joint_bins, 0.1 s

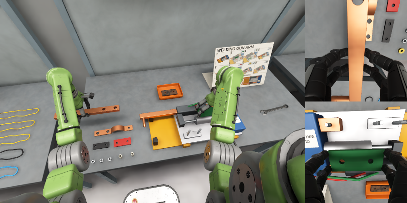R joints 24 -13 68 56 123 144 8, 465 -368 160, 0 0 -100, -1 100 0, 107, tips 18 -61 147, 18 62 148, -18 62 148, -18 -61 148. L joints 10 8 47 58 60 -147 50, 554 287 162, 0 0 -100, -100 -1 0, 23, tips 19 20 146, 18 -20 146, -18 -19 146, -18 20 146. Torso joints 812. Base. Head -9 54. Camera 107 -7 816, 57 -9 -81, -15 -99 0

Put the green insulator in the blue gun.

128 128 128 128 128 128 128 187 128 128 128 128 128 128 128 128 128 128 128 128 128 128 128 128 128 128 128 17 128 128 128 128 128 128 128 128 128 128 128 128 128 116 143 128 128 128
